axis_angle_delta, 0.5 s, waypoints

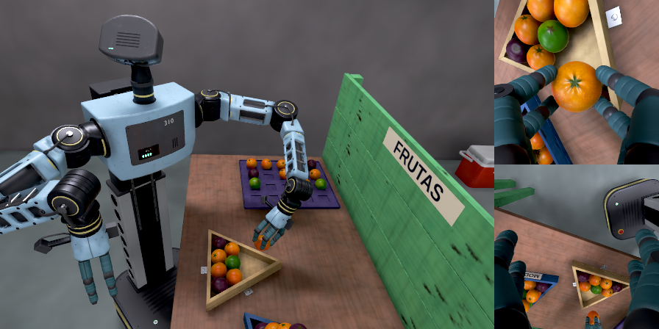R 402 -317 324, 0 0 -100, -96 29 0, 112, tips 19 -66 131, 19 66 131, -19 66 131, -19 -66 131. L 476 158 129, -13 -44 -89, -6 90 -43, 35, tips 19 26 131, 19 -26 131, -19 -26 131, -19 26 131. Base. Camera 891 -398 928, -56 59 -58, 68 73 8

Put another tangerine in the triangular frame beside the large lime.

right position: 0.0 0.0 0.0; rotation: -0.13 0.83 -0.55 0.5
left position: 0.7 -6.7 -6.7; rotation: -0.92 -0.07 -0.40 3.7; gripper: 2.1; thumb: 0.0 -0.6 -0.1; index: 0.0 0.9 -0.2; middle: 0.0 0.9 -0.2; ring: 0.0 -1.0 -0.2
base: 0.1 0.0 0.0
